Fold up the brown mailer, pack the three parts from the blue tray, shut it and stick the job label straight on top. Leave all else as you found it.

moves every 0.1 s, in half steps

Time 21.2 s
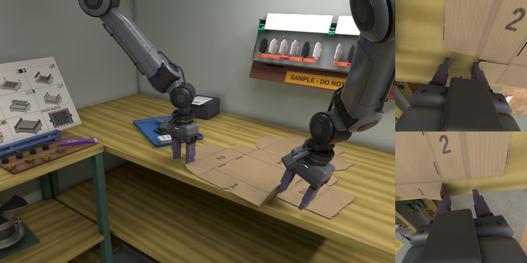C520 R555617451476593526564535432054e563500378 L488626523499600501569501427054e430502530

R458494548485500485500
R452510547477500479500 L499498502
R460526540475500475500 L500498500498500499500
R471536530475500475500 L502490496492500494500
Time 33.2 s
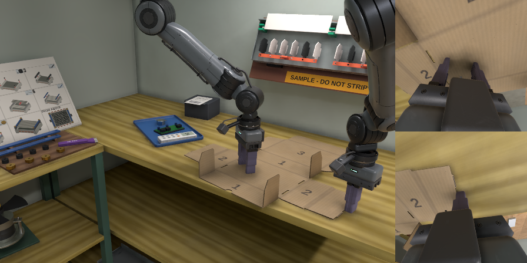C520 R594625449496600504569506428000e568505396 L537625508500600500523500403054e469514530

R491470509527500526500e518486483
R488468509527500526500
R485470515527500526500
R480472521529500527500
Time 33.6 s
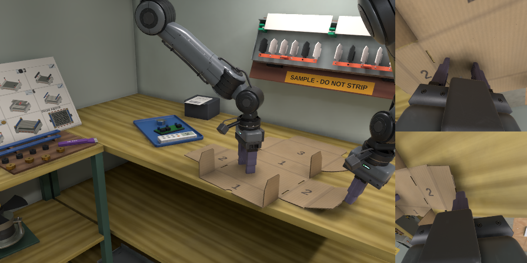C520 R592618450478595523565532431000e572502393 L537625508500600500523500403054e469514530

R471478530527498526500
R461486538525498525500
R457506543519500519500
R471522530510500510500
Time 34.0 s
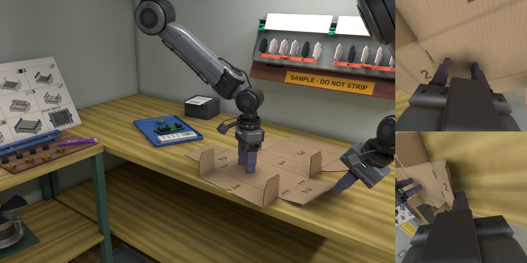C520 R587616456463585538559553439000e574503399 L537625508500600500523500403054e469514530

R480530521
R481530519
R506490492 L496500503
R513478484498500499500
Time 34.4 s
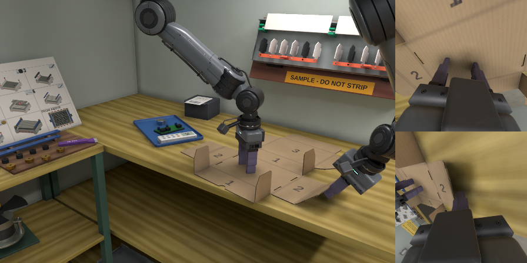C520 R584619460461583541557556441000e574504404 L537625508500600500523500403054e469514530

L501502498
R498500504
hold
L500500500
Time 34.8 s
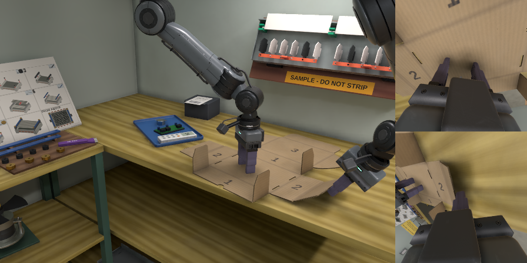C520 R585618458461583540558556440000e574503402 L537625508500600500523500403054e469514530

L499498502
L494488506
L490484515
L483492527500502500500
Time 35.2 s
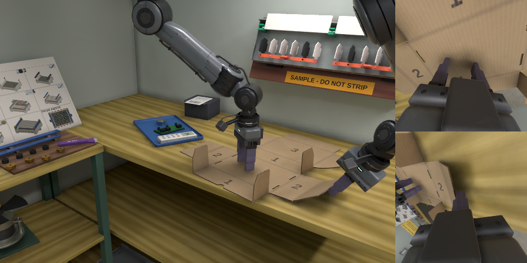C520 R585618458461583540558555440000e574503402 L536623510500600500523500403054e466514531

L482504533500504500500
L489516524
L495522509
R499496502498502499500 L499518502
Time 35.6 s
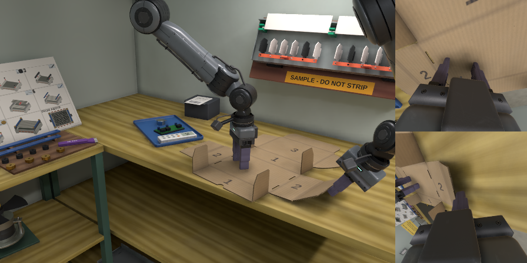C520 R585618458461583540558555440000e574503402 L533625515500600500522500402054e465513533

R492488507 L499514502
R481480519501504498500 L497516501
R471480528
R469494533502502501500
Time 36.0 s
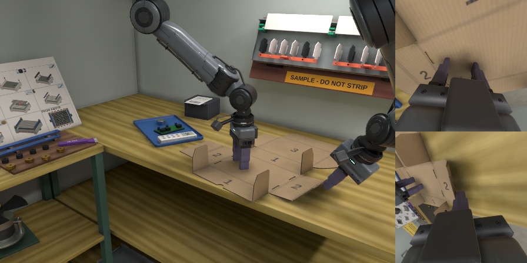C520 R581614462463584540557555438000e570504396 L533625515500600500522500402054e465513533

R475512530504500502500
R483530516
R488538509 L499516502500500500500
R497500501500500500500 L497500501
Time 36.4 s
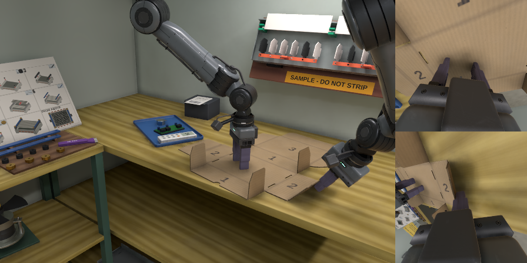C520 R578619465463583541556556439000e569506402 L533625515500600500522500402054e465513533

hold
hold
hold
L502500501
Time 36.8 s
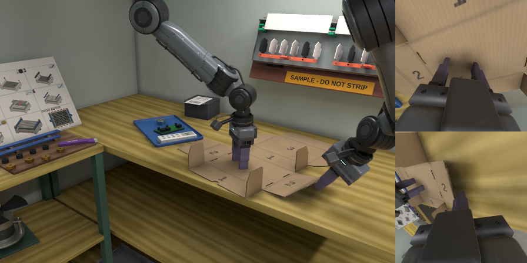C520 R578617465463583541556555439000e569505400 L532625515500600500522500402054e464513533

hold
R507500495 L498496504
R514500487 L495486509
R514506487502502501500 L491490518
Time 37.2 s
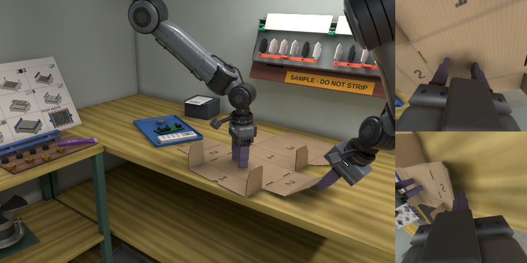C520 R579617464463583541556555439000e570505400 L532624516500600500522500402054e463513534

R507520495 L487502525500502500500
R498524504 L486514522
R492520511 L492522511
R484514517 L499518502
